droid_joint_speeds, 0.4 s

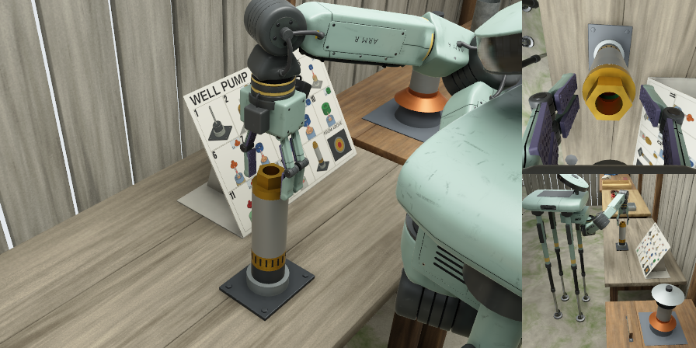R joints 65 119 -53 120 -46 103 150, 522 53 237, 0 0 -100, 98 19 0, 70. Torso joints 571. Base. Camera -32 554 740, 63 -54 -56, -65 -76 2

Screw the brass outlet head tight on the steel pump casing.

[-0.05, 0.19, 0.18, -0.42, 0.17, 0.29, -0.08, 0.39, 0.000, 0.000, 0.000, 0.000]
